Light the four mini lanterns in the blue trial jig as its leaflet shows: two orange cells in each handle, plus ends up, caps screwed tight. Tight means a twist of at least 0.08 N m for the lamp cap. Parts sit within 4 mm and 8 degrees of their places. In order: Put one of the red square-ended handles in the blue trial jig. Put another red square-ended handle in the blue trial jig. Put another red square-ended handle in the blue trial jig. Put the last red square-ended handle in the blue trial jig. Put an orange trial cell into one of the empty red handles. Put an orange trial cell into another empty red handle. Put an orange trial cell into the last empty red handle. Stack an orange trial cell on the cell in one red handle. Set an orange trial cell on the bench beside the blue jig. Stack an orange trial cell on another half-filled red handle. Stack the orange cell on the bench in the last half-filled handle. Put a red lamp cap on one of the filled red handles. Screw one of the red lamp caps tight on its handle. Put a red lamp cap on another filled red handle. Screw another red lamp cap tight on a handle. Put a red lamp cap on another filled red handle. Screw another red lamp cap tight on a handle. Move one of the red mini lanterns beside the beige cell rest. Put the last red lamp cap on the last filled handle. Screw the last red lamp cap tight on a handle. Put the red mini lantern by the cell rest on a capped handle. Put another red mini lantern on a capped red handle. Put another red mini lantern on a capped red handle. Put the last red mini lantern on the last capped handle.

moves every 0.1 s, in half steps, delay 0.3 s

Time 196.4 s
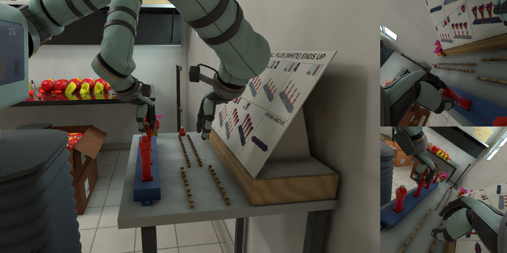C516 R507546391476597497489500599030t513518605i518560605m504561605e476468326 L471553417500600500465500406022t519478604i517441606m503446604e454455443

Lt496504500i500499500
L498496500
L498486502t498500500
L498472502500498500500
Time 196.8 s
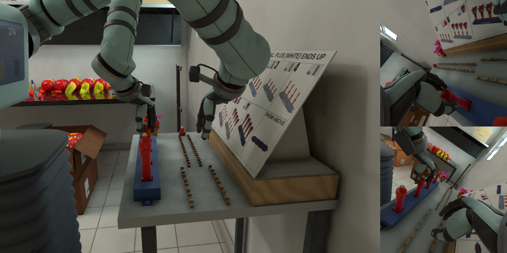C516 R507546391476597497489500599030t513518605i518560605m504561605e476468326 L471553417500600500465500406037t515485605i517435606m503436605e454455443

L497460506496486500500
L495452510490470499500
L494454518484446499500
L494460526478422500500
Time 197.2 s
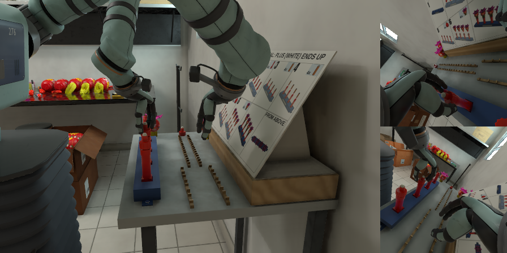C516 R507546391476597497489500599030t513518605i518560605m504561605e476468326 L471549417500600499467499406037t513486605i517436606m503436605e453453444

L495470534476408502500
L500480542478404504500
L507492555481404506500
L512502565483404507500
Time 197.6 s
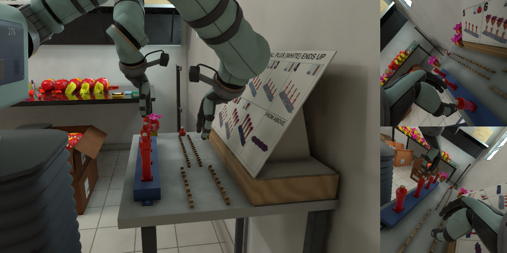C516 R507546391476597497489500599030t513518605i518560605m504561605e476468326 L470540422506599484523484404037t513485605i517436606m503436605e451451461

L522510572485404507500
L527518579489408507500
L530524587491410509500e474538570
L532528589491412509500e472540564
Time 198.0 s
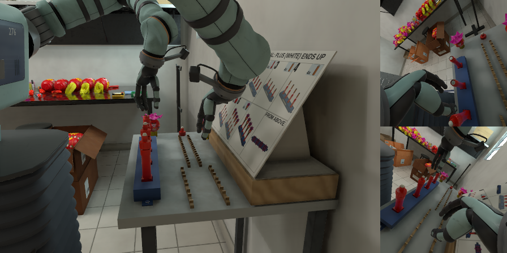C516 R507546391476597497489500599030t513518605i518560605m504561605e476468326 L474540436516596479582475449037t513485605i517436606m503436605e447459483

L532530587493414509500
L530532589495412512500
L528530589497412512500
L526532587497414512500
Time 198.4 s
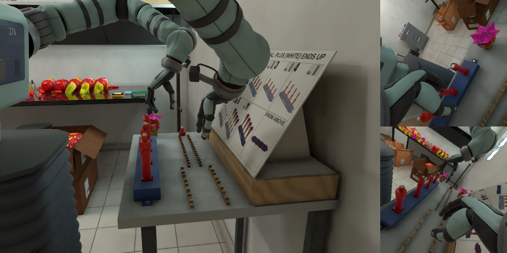C516 R507546391476597497489500599030t513518605i518560605m504561605e476468326 L480546453521597485598480507037t513485605i517436606m503436605e442465495

L524532587497414514500
L522534588497414516500
L520538590499418516500
L518540590499422516500
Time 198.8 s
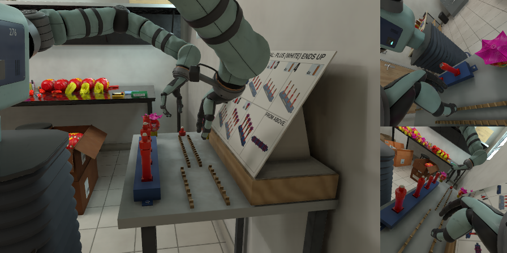C516 R507546392476597497489500599030t513518605i518560605m504561605e476468326 L487554473517598495573491568037t513485605i517436606m503436605e436475505

L515544580499428514500
L514548568499438510500
L508542543499460506500
L502532518500482502500
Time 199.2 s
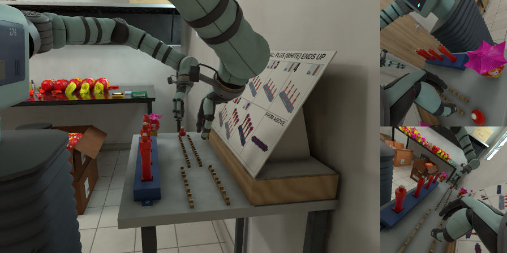C516 R507546392476597497489500599030t513518605i518560605m504561605e476468326 L491564496503600500512500599037t513485605i517436606m503436605e432487510

L500516502
hold
L498496496
hold
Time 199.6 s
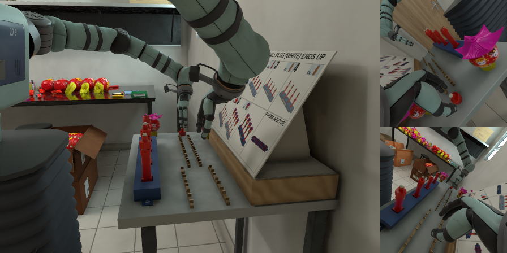C516 R507546392476597497489500599030t513518605i518560605m504561605e476468326 L492572503500600499493501600037t513485605i517436606m503436605e432493510

hold
L497498494502500500500
L495500491
L495510493
L496520496500498500500
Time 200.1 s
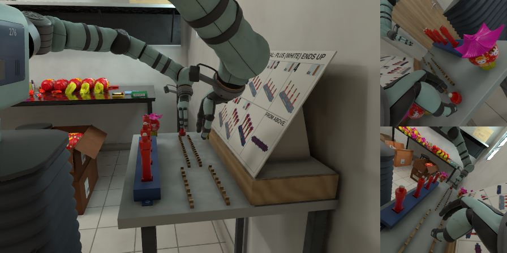C516 R507546392476597497489500599030t513518605i518560605m504561605e476468326 L492572503500600499493501600037t513485605i517436606m503436605e432494510

L496524496
L498524498t500497500i500503500m500503500
L498520498t500494500i500506500m500505500
L496510498m500505500
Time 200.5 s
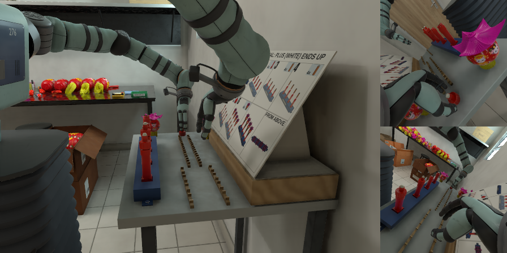C516 R507546392476597497489500599030t513518605i518560605m504561605e476468326 L492575502500600500492500600037t513485605i517436606m503436605e432495510

L496502498t500495500i500506500m500505500
Lt500495500i500506500m500505500
Lt500495500i500506500m500505500
Lt500500499i500502500m500506500
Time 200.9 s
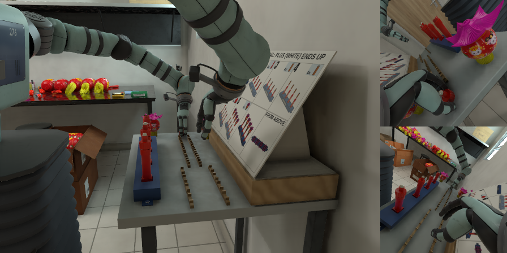C516 R507546392476597497489500599030t513518605i518560605m504561605e476468326 L492580502500600500492500600028t513481605i517441606m503440605e433499508

Lm500506500
Lt500495499i500505499m500501499
Lt500489498i500507498
Lt500488498i500507498m500500499
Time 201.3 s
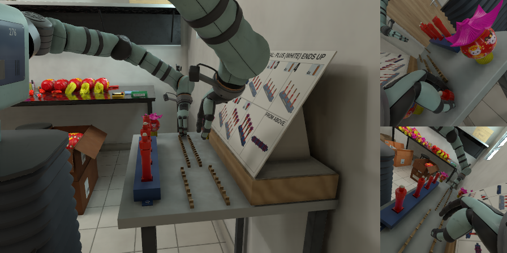C516 R507546392476597497489500599030t513518605i518560605m504561605e476468326 L492580502500600500492500600022t513479605i517444606m503445606e433499508

L498496496m501502499
L497496494t501491498
Lt502491498
Lm500503499
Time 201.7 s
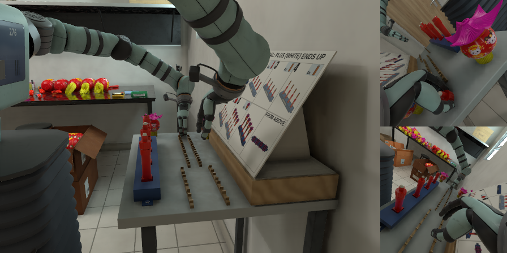C516 R507546392476597497489500599030t513518605i518560605m504561605e476468326 L492581502500600500492500600020t512478604i518446606m503445605e433499508

hold
hold
L498482498t501490498i500507498
L496470496e502478500
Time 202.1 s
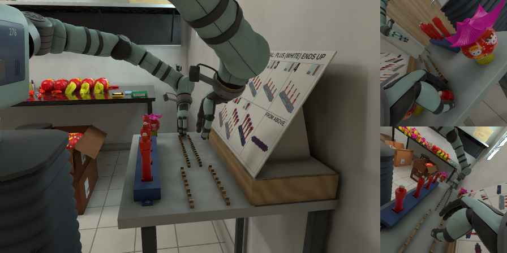C516 R507546392476597497489500599030t513518605i518560605m504561605e476468326 L492581502500600500492500600020t513478605i518446606m504446605e433499508

L489466483500498498500t501489498
L481468468496494496500
L468470451487480489500t501489497i499508498m500503499
L462466434480466480500t502488497
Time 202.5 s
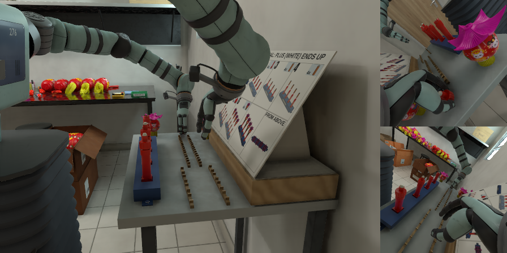C516 R507546392476597497489500599030t513518605i518560605m504561605e476468326 L492578502500600500492500600019t513478605i518446606m503446605e433496509

L459456422480462480500m500504499
L460446412483464482500i499509497
L464438404489470489500
L466436403494478497500
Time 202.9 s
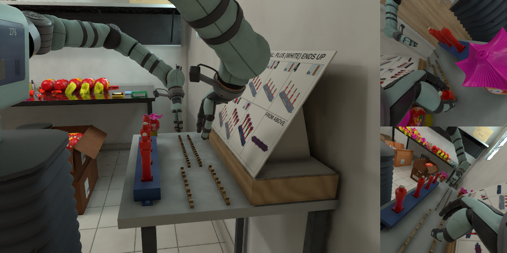C516 R507546392476597497489500599030t513518605i518560605m504561605e476468326 L486572491510599493478509597019t513477605i518446606m503446605e420488517

L472440407500486504500
L474444411503492508500
L472448413507498517500
R498496498500500500500 L468450413510504523500
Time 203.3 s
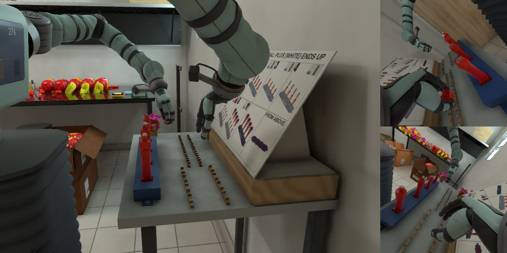C516 R507546392476597497489500599030t513518605i518560605m504561605e476468326 L479559471520597490457518589019t514477605i518446606m503446605e409478521

L461462414512506521500
L461476420510506519500
L473498445
L486514475
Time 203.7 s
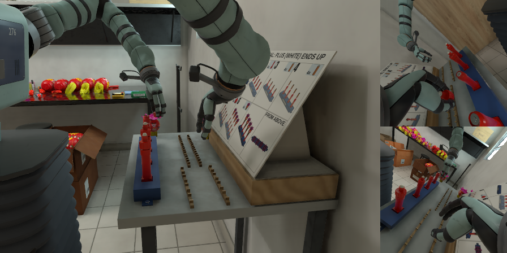C516 R507546392476597497489500599030t513518605i518560605m504561605e476468326 L473549452509599495454509588019t514477605i518447605m503446605e418459512

L493512493500500502500
hold
hold
Lt500488497
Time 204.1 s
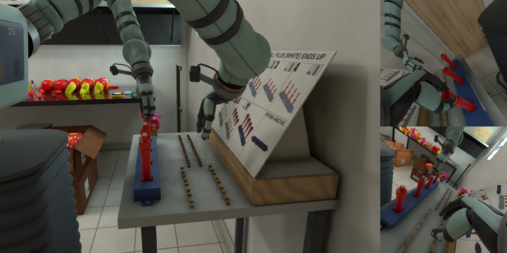C516 R507546391476597497489500599030t513518605i518560605m504561605e476468326 L467548440500600500456501590019t514477605i518447605m503446605e428449500

L498498498
L498504498500500498500
L498508500
L498508500
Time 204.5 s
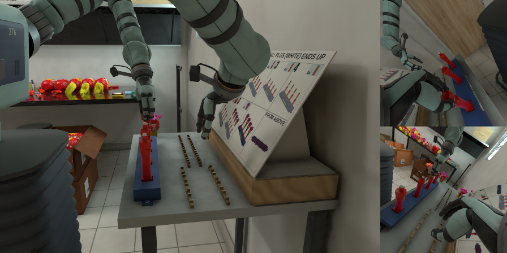C516 R507546392476597497489500599030t513518605i518560605m504561605e476468326 L467549440500600500456500590019t514477605i518447605m503446605e428449499

L498506500
L498504498
L498504498
hold
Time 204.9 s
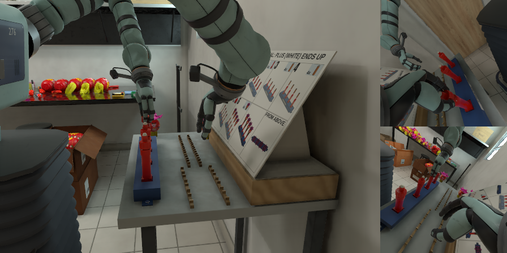C516 R507546392476597497489500599030t513518605i518560605m504561605e476468326 L467551440500600500456501590019t513477605i518447605m503446605e430451499

L498500500
hold
hold
L496500498500530500500t500486496
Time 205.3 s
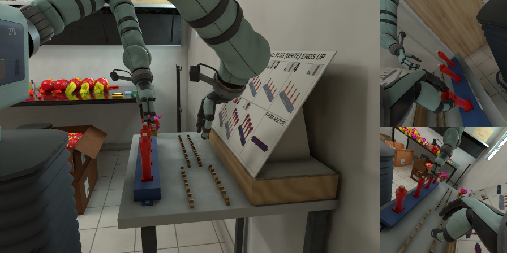C516 R507546391476597497489500599030t513518605i518560605m504561605e476468326 L467552440500600500456501590019t513477605i518447605m503446605e430451499

L496500498502562500500t501485496i499509497m501504498e494568546
L500500504502584498500
L500500504500598500500e528564506
L498500502500604502500
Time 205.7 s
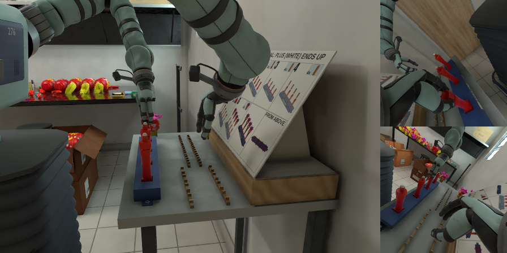C516 R507546391476597497489500599030t513518605i518560605m504561605e476468326 L467552440500600500470500596018t513477605i518447605m503446605e430455502

L498500498500606502500t500485496
L500500498500606502500e564510435
L500500498500606500500
L498500498502608500500
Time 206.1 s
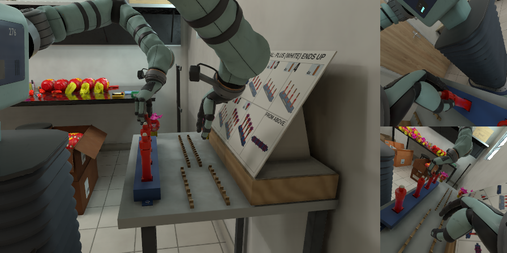C516 R507546392476597497489500599030t513518605i518560605m504561605e476468326 L467552441500600500552500585018t513477605i517447605m504446605e438468501

L498500500502608500500
L500498500502606500500
L500498498502606500500
L498500498502606500500
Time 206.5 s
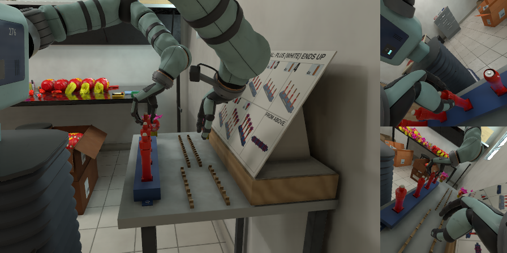C516 R507546391476597497489500599030t513518605i518560605m504561605e476468326 L467552441500600500595500530018t513477605i517447605m504446605e447468490

L498500498502606500500e515470423
L498498500502608500500
L498498500502608500500
L500500500502604500500
